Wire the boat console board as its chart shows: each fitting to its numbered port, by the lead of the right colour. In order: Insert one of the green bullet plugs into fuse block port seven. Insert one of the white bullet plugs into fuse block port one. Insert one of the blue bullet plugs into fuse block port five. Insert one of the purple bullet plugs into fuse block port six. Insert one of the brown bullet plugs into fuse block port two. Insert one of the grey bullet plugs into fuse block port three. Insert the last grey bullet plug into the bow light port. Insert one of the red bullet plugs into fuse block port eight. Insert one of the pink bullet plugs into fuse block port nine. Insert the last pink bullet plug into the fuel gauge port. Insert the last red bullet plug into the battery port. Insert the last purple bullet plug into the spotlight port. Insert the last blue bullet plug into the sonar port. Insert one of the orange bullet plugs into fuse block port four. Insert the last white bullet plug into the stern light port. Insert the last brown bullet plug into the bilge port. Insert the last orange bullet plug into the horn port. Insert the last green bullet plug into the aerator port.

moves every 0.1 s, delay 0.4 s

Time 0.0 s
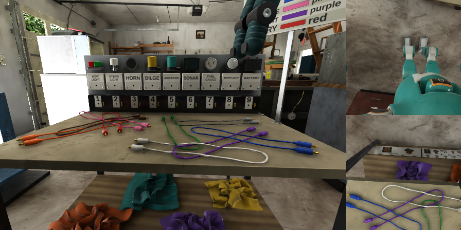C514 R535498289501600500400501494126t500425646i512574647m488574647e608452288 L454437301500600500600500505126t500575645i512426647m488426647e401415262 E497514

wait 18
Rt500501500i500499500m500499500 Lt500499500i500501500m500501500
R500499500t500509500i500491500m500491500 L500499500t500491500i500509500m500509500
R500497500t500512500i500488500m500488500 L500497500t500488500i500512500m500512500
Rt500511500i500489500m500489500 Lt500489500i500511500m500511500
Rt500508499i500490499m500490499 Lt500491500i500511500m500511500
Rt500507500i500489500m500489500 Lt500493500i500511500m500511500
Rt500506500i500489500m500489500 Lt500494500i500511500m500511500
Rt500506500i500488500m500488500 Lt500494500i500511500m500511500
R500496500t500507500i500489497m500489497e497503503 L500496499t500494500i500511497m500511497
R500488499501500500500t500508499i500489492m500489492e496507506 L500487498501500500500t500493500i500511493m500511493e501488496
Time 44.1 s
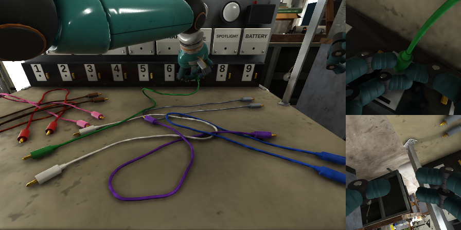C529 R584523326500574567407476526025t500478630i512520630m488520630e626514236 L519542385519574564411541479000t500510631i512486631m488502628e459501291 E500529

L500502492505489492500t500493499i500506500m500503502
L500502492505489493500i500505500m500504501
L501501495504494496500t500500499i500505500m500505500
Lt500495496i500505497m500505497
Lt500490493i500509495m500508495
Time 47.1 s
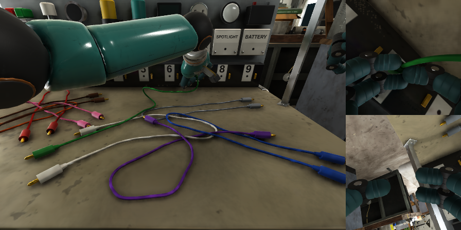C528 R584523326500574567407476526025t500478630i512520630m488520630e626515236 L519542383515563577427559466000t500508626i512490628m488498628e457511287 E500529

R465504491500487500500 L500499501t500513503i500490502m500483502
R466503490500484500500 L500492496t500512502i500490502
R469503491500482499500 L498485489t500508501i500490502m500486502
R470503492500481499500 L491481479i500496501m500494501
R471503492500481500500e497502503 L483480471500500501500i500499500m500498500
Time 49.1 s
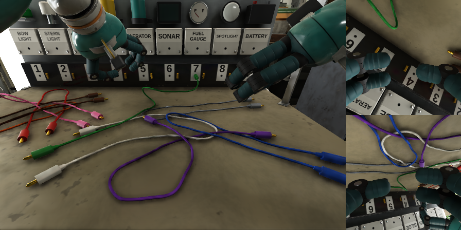C529 R526529310442574533433479429025t500478630i512520630m488520630e616517253 L467527345508570571415541469026t500522630i512479631m488479631e405521271 E500529

R470503492501481500500 L450494482498502506500
R471503493501481500500 L452494483498502505500
R470502493501481500500 L454493483499502504500
R469502492501482500500 L460494485499501503500e477484464
R470503492500482500500 L468496489
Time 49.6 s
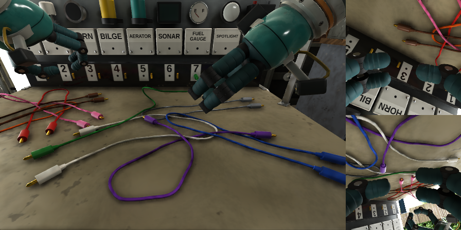C529 R511531306434574514459480411025t500478630i512520630m488520630e606518264 L442524335504572569410532472026t500522630i512479631m488479631e382513256 E500529

R470503493500482500500 L482498494
R470503493501481500500
R469503493501481500500
R469503493501482500500
R469503492501482501500
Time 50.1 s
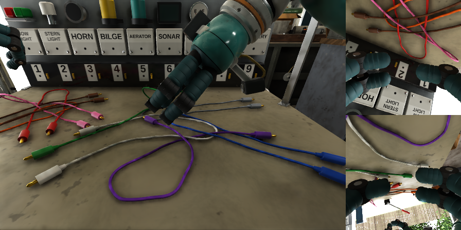C529 R494532301433574491492481402025t500478630i512520630m488520630e593518275 L418521326501574567407525474026t500522630i512479631m488479631e368504237 E500529

R469503492501482501500
R468504492501482500500
R466505492500482500500
R464509491500485500500
R464513490501489500500
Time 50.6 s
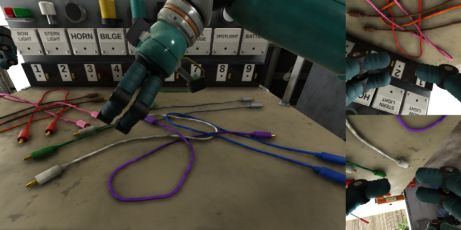C529 R476534296441574467530482406025t500478630i512520630m488520630e574515284 L415520325500574567407524473026t500522630i512479631m488479631e367503235 E500529

R475517493501494501500
R488519497 L500500500
R497513499
hold
R500501500
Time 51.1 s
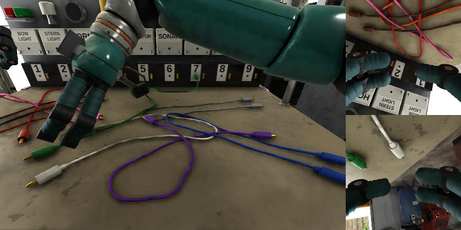C529 R458538291453574452556483419025t500478630i512520630m488520630e551511288 L415520325500574567407524473026t500522630i512479631m488479631e367503236 E500529

hold
R500502500
R501510498500500499500
R503518496
R502520497
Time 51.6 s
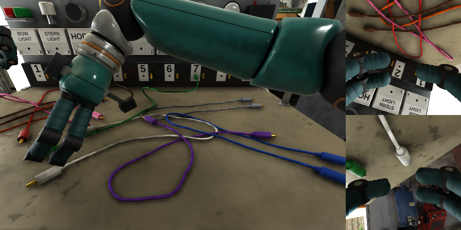C529 R455544290453574451558484420025t500478630i512520630m488520630e548513287 L415520325500574567407524473026t500522630i512479631m488479631e367503235 E500529

R500516498
R499510498
R499503499501501500500
hold
R500502500500500500500t500505500i500497501m500496500
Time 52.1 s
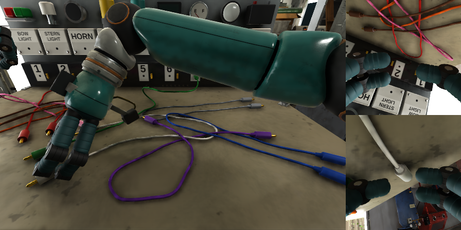C529 R455550289454574451558483420025t500478630i512520630m488520630e549515285 L415520325500574567407524473026t500522630i512479631m488479631e367503235 E500529

Ri500496501m500495500
Rt500505500
Rt500503500i500496501m500495500
Rt500503500i500496501m500495500
Rt500503500m500495500
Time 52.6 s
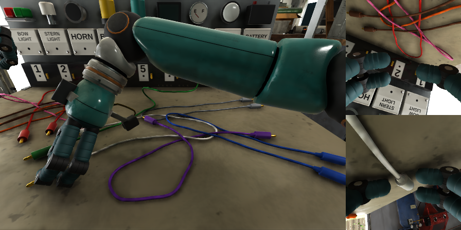C529 R455552289454574452557484420025t500478630i512520629m488520630e549516284 L415520325500574567407524473026t500522630i512479631m488479631e367503235 E500529

Rt500503500i500496501m500495500
Rt500503500i500496501m500495500
Rt500499500i500496501m500495500
Ri500496500m500495500
Ri500495500m500495500
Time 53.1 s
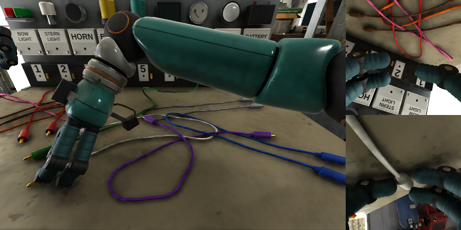C529 R455552288454574451558483420013t500485630i512518630m488512630e549516284 L415520325500574567407524473026t500522630i512479631m488479631e367503236 E500529

hold
hold
Ri500496501
Ri500496501
Ri500496501
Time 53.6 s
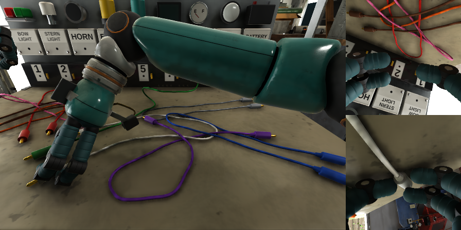C529 R455552288454574451558483420009t500485630i512515630m488506630e549516284 L415520325500574567407524473026t500522630i512479631m488479631e367503236 E500529

Ri500495500
hold
hold
Rt500508496i500496498m500495497
Rt500514492i500491495m500490494
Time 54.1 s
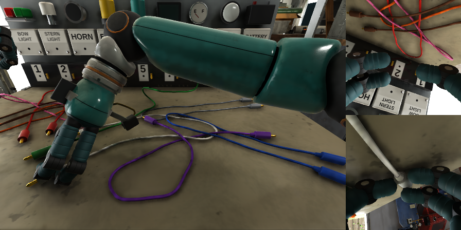C529 R455552288454574451558483420007t500485630i512512630m488504630e549516285 L415520325500574567407524473026t500522630i512479631m488479631e367503236 E500529

Rt500518488i500486492m500487491
Rt500516489
Rt500516489i500483491m500492495
hold
Ri500482491
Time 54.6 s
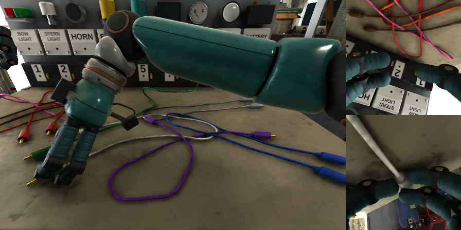C529 R455552288454574451557483420002t500487629i512512630m488500628e549516284 L415520325500574567407524473026t500522630i512479631m488479631e367503236 E500529

R501502501
hold
hold
hold
R501501500
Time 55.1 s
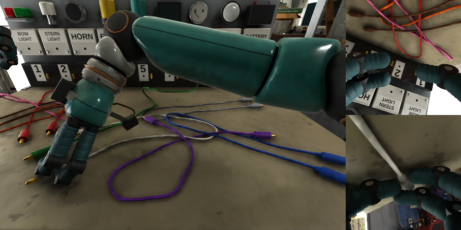C529 R455552289454574451558484420000t500489629i512513630m488496627e548516284 L415520325500574567407524473026t500522630i512479631m488479631e367503236 E500529

R501498500
R501494500
R500486501t500515490m500493495
R500479500t500512493i500484492m500496497
R500476500t500508496i500487494m500498499
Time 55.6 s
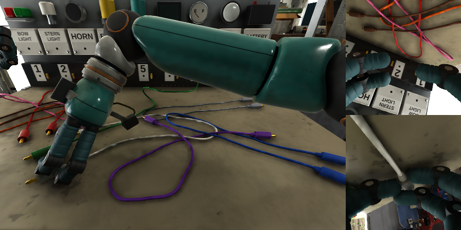C529 R455551289454574451558483420000t500489629i512513630m488496627e549516284 L415520325500574567407524473026t500522630i512479631m488479631e367503235 E500529

R500478500t500507496i500488494m500499499
R500486500
hold
hold
hold
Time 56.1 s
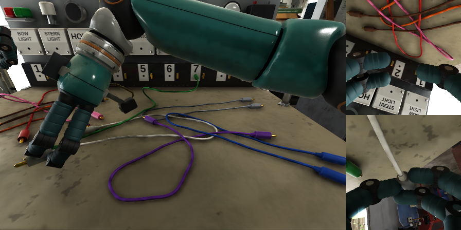C529 R455544289454574452557484420000t500489629i512513631m488497628e549513286 L415520325500574567407524473026t500522630i512479631m488479631e367503236 E500529

R501486501498501501500
R503471502495503503500
R505459504493504505500
R507453505491505507500
R509449506489506509500
R511450506488506510500i500487493m500497498
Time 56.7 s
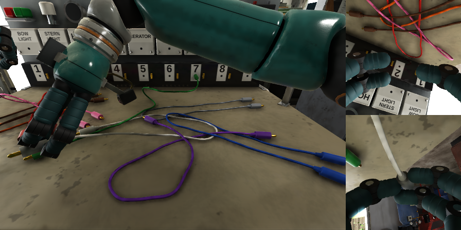C529 R455538289453573451557483420000t500489630i512512631m488497628e549512288 L415520325500574567407524473026t500522630i512479631m488479631e367503235 E500529

R512452507488506512500t500510494i500486492m500496497
R513453508487506513500t500512493i500484491m500495496e513501500
R513454508487505513500t500513491i500483489m500494495e511501500
R513454508488505513500t500511493i500484490m500495496
R513454508488506513500t500513491i500483489m500494495
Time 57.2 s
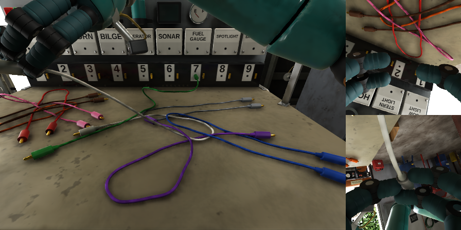C529 R459512291439557445552476418000t500489630i512512631m488497628e554509290 L415520325500574567407524473026t500522630i512479631m488479631e367503235 E500529

R513454507488505513500t500510494i500485491m500496497
R513454507489505514500
R513454507489505514500t500507497i500488493m500498499
R512454508490505514500
R512453508490506515500t500507496e501502499
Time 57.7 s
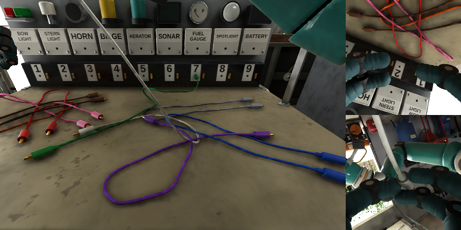C529 R466486296422528443549470418000t500489630i512512631m488497628e560510289 L415520325500574567407524473026t500522630i512479631m488479631e367503235 E500529

R512452507490506515500
R513452507491507514500t500508495i500487492m500498497
R513450507494508511500
R513448507496510507500t500507496i500488493m500498498
R512447507497511506500
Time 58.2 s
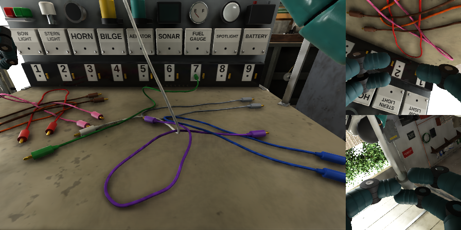C529 R472460300414496449549467419000t500489630i512512631m488497629e560512288 L415520325500574567407524473026t500522630i512479631m488479631e367503235 E500529

R512448506497511506500e511477511
R512448506498511505500
R512448506498511505500
R512447506498512506500
R512447507498512506500
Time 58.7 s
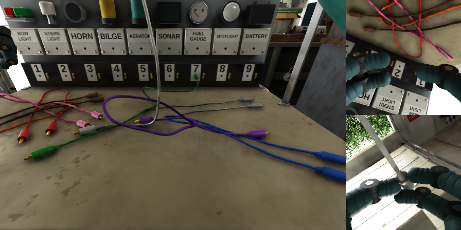C529 R479432304409475466541466415000t500489630i512512631m488497628e561506291 L415520325500574567407524473026t500522630i512479631m488479631e367503235 E500529

R512447506499511506500
R512448506499511506500
R511449506499511505500
R510452506500511505500e512462502
R508461505500509504500
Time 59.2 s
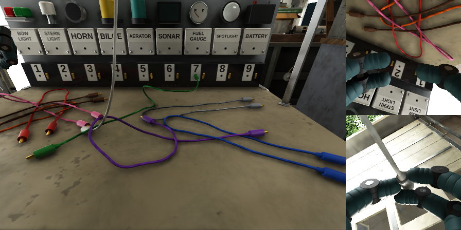C529 R485403308407465486526467409000t500489630i512512631m488497628e567490297 L415520325500574567407524473026t500522630i512479631m488479631e367503236 E500529

R507472504500506503500t500508496i500487492
R504485502t500507496
R501495501
R500500500500501500500
hold
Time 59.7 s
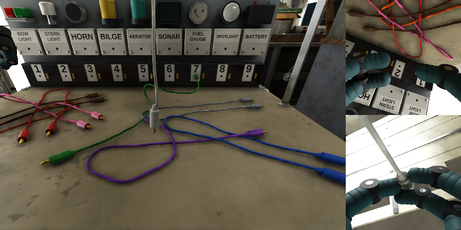C529 R491377312410457504511468406000t500489630i512512631m488497628e572470299 L415520325500574567407524473026t500522630i512479631m488479631e367503235 E500529

R500500500
hold
hold
hold
B500501500
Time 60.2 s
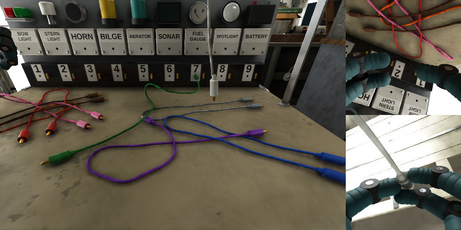C529 R492373312411456507509468406000t500489630i512512631m488497628e573467299 L415520325500574567407524473026t500522630i512479631m488479631e367503235 E500529

B500503500
B500506500
B500510500
B500513500
B500516500
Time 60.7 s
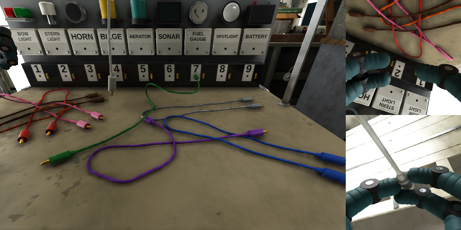C529 R492373312411456507509468406000t500489630i512512631m488497628e572467299 L415520325500574567407524473026t500522630i512479631m488479631e367503235 E500529

R499500500 B500519500
B500522500
B500525500
B500527500
B501529500
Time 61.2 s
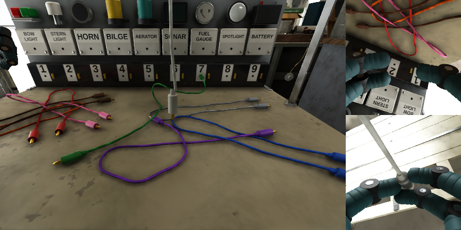C529 R492373312411456507509468406000t500489630i512512631m488497628e573467299 L415520325500574567407524473026t500522630i512479631m488479631e367503235 E500529

B501532500
B500534500
B500535500
B500536500
B500537500
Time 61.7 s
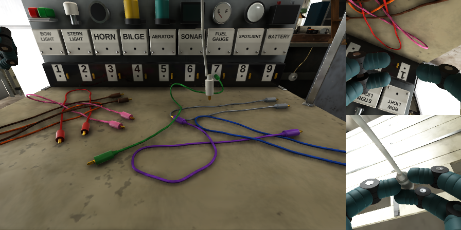C529 R492373312411456507509468406000t500489630i512512631m488497628e572467299 L415520325500574567407524473026t500522630i512479631m488479631e367503236 E500529

B500538500
B500539500
B500539500
Rt500506497i500487491 B500540500
B500539500
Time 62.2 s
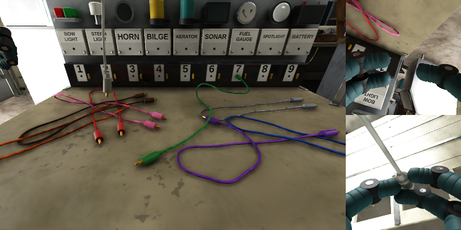C529 R492373312411456507509468406000t500489630i512512631m488497628e572467299 L415520325500574567407524473026t500522630i512479631m488479631e367503235 E500529

B501538500
B501538500
B500537500
B500535500
B500533500
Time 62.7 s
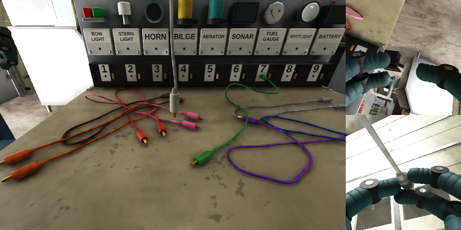C529 R492373312411456507509468406000t500489630i512512631m488497628e573467299 L415520325500574567407524473026t500522630i512479631m488479631e367503235 E500529

B500531500
B500529500
B500527500
B500525500
B500522500
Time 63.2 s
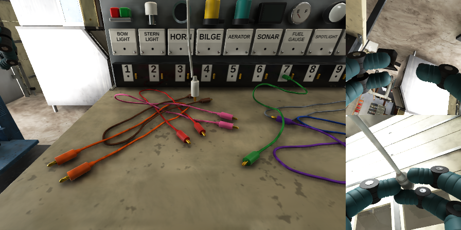C529 R492373312411456507509468406000t500489630i512512631m488497628e573467299 L415520325500574567407524473026t500522630i512479631m488479631e367503236 E500529

B500519500
B500516500
B500513500
B500509500
B500506500
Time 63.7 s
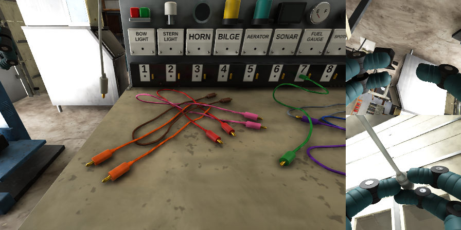C529 R492373312411456507509468406000t500489630i512512631m488497628e573467299 L415521325500574567407524473026t500522630i512479631m488479631e367503235 E500529

hold
hold
hold
hold
hold
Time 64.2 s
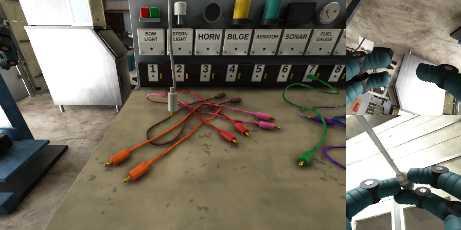C529 R492373312411456507509468406000t500489630i512512631m488497628e573467299 L415521325500574567407524473026t500522630i512479631m488479631e367503235 E500529

hold
hold
hold
hold
hold
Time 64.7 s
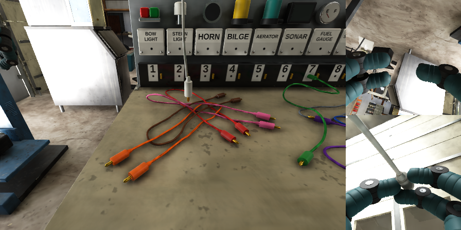C529 R492373312411456507509468406000t500489630i512512631m488497628e573467299 L415520325500574567407524473026t500522630i512479631m488479631e367503235 E500529

hold
hold
hold
hold
hold
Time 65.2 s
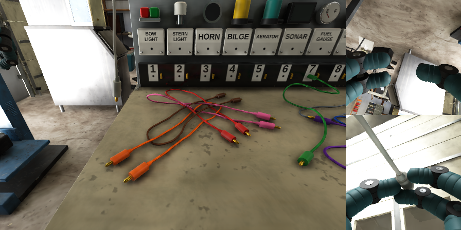C529 R492373312411456507509468406000t500489630i512512631m488497628e573467299 L415520325500574567407524473026t500522630i512479631m488479631e367503235 E500529

hold
hold
hold
hold
hold
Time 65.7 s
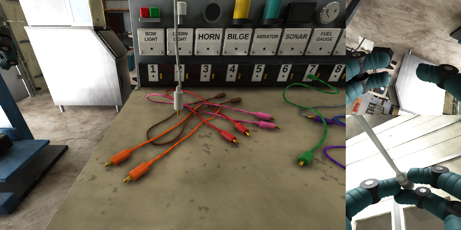C529 R492373312411456507509468406000t500489630i512512631m488497628e573467299 L415520325500574567407524473026t500522630i512479631m488479631e367503235 E500529

hold
hold
hold
hold
R520504496
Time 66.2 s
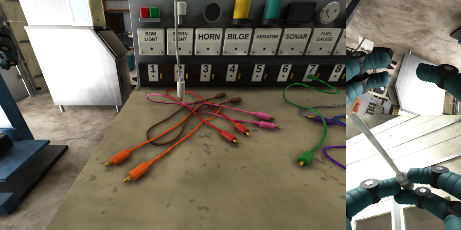C529 R492373312411456507509468406000t500489630i512512631m488497628e573467299 L415520325500574567407524473026t500522630i512479631m488479631e367503235 E500529

R540508492
R549509490t500507497i500486491
R547509489t500509495i500485490m500496497
R546509490t500511494i500484489m500495496
R546509490t500513493i500482488m500493495
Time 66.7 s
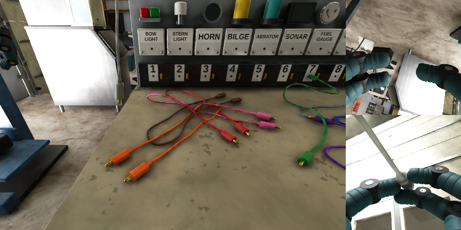C529 R495373312411456507509468406000t500489630i512512631m488497628e575468299 L415521325500574567407524473026t500522630i512479631m488479631e367503235 E500529

R547509490t500514491i500481486m500492494
R546509490t500516490i500480485m500491493
R546509490
R546510490i500479485e520513487
R546510491500499500500e519511487
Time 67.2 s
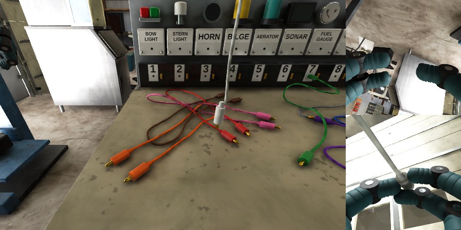C529 R521378306411456507508468406000t500489630i512512631m488497628e590477294 L415520325500574567407524473026t500522630i512479631m488479631e367503235 E500529

R546509491e517510487
R546509490e515508488
R542509491e513508489
R519512500500500498500e506507494
R493516510500500496500e499507499
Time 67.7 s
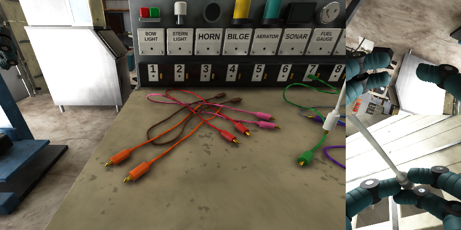C529 R546384301411456507509467406000t500489630i512512631m488496628e601483287 L415520325500574567407524473026t500522630i512479631m488479631e367503235 E500529

R476522518499501493500t500515491i500480486m500492494
R470527523499502490500t500511494i500483489m500495496
R468531524499502488500t500508497i500485491m500498498
R468535525498502487500t500507497i500486491
R468537524498503487500
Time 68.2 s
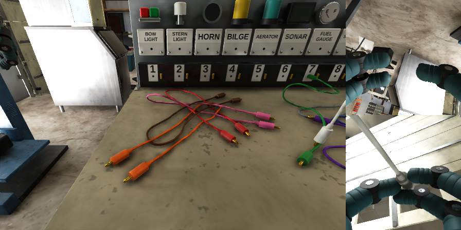C529 R560390300409458507508467406000t500489630i512512631m488496628e606488282 L415520325500574567407524473026t500522630i512479631m488479631e367503235 E500529

R470539523497503486500m500498498
R473539520496504485500
R476539518496505483500
R479538516496505483500t500509496i500485490m500497497
R481539515495504483500t500508496
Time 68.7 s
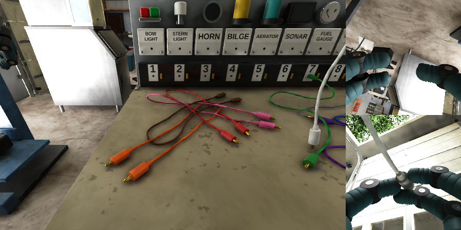C529 R543408312403479511497464407000t500489631i512512631m488496629e603492283 L415520325500574567407524473026t500522630i512479631m488479631e367503235 E500529

R482540515494504483500t500507497i500486491m500498498
R483541514494505483500t500509495i500485490m500497497
R483540513494505484500t500511494i500483489m500495496
R483540513494505484500t500512493i500482488m500494495
R482540514493505484500t500514492i500481487m500493494
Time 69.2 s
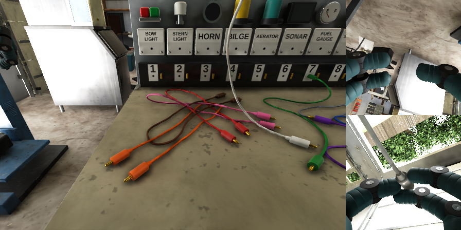C529 R530430322402509519479461410000t500489631i512512631m488496629e604491282 L415520325500574567407524473026t500522630i512479631m488479631e367503235 E500529

R481540514493505484500t500512493i500482488m500494495
R481541514493508486500t500514491i500481486m500493494
R480540514493511488500t500516490i500480485m500492493
R480537513494513492500t500516489i500479485m500491492
R481535513495515494500
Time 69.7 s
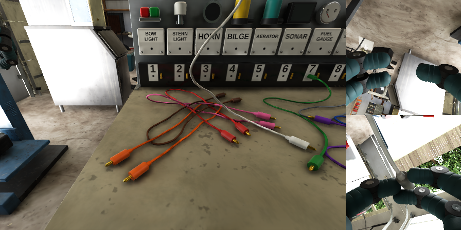C529 R521453330412540524459460418000t500489631i512512631m488496629e604489283 L415520325500574567407524473026t500522630i512479631m488479631e367503235 E500529

R481535513496516495500
R480533513496517496500t500515491i500480486m500493494
R480533512495517497500t500516490i500479485m500491493
R480533512495516497500
R480533513495516497500t500515491i500480486m500492494
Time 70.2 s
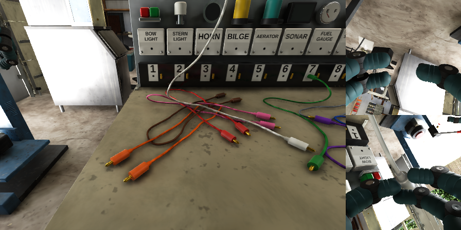C529 R511475338428560535436461434000t500489631i512512631m488496628e600489286 L415520325500574567407524473026t500522630i512479631m488479631e367503235 E500529

R480533514495517498500t500516490m500492493
R479533514495517498500t500516489i500479485m500492492
R479534513494517498500
R480534513494517498500
R481534514494517499500
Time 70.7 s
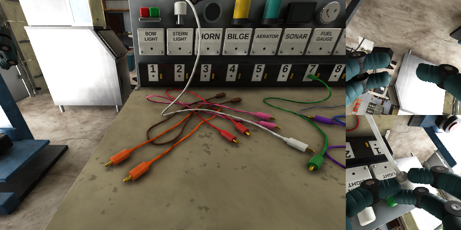C529 R501493345444567549417461460000t500489631i512512631m488496629e590493290 L415520325500574567407524473026t500522630i512479631m488479631e367503236 E500529

R481533515495516499500
R482534516495516500500
R483537518495515500500
R485540521496514501500
R490538524498511501500
